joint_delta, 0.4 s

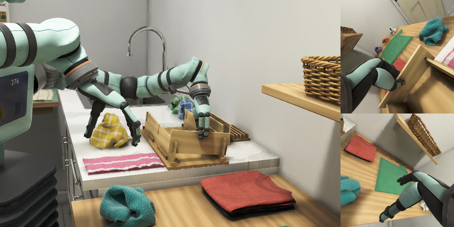R joints 108 76 -75 126 -131 95 -131, 463 -167 203, 0 0 -100, 100 0 0, 81, tips 13 -10 103, 18 89 104, 3 90 105. L joints 60 52 -26 81 115 -93 -6, 588 221 94, 5 -4 -100, -45 89 -6, 0, tips 15 -33 104, 19 -46 105, 6 -45 106. Torso joints 240. Base. Camera 721 -806 443, -21 94 -27, 97 23 3

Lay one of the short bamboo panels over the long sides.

R500500500499500500500500 L491503500526470513500500t505469482i497521490m499514492 B500500500
